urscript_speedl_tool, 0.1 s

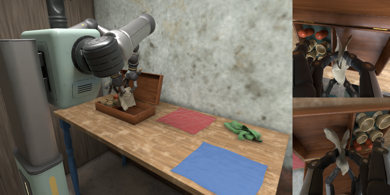R -181 366 1165, 12 91 40, -79 -16 59, 0, tips 0 -11 144, 23 83 143, 0 7 144, -23 77 145. L -119 363 1242, -15 98 10, 75 18 -64, 1, tips 0 11 144, 23 -78 145, 0 -7 145, -23 -78 145. Base. Camera 520, -1 32 95, 100 2 0

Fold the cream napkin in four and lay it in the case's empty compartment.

speedl(in_tool([0.014, 0.014, 0.026, -0.29, 0.01, -0.01]), a=5) # right
rq_move(255) # right
set_thumb([0.000, 0.000, 0.000]) # right
set_index([0.000, 0.000, 0.000]) # right
set_middle([0.000, 0.000, 0.000]) # right
set_ring([0.000, 0.000, 0.000]) # right
speedl(in_tool([0.000, -0.015, 0.027, 0.29, 0.00, 0.00]), a=5) # left
rq_move(255) # left
set_thumb([0.000, 0.000, 0.000]) # left
set_index([0.000, 0.000, 0.000]) # left
set_middle([0.000, 0.000, 0.000]) # left
set_ring([0.000, 0.000, 0.000]) # left
set_base([0.000, 0.000, 0.00])
